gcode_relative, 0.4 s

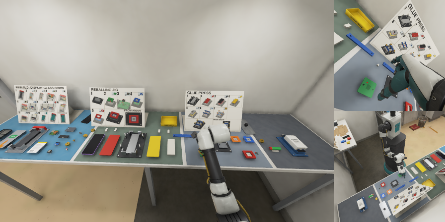R 504 -334 106, 6 -18 -98, 97 -21 10, 72, tips 15 -12 123, 15 105 124, 6 44 75, -10 40 66, -22 39 60. Base. Camera 92 -18 657, 79 -14 -60, -17 -99 0

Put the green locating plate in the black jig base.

G91 G1 X-12.4 Y5.4 Z-19.4 A-5.4 B3.4 C-0.7 S71.7
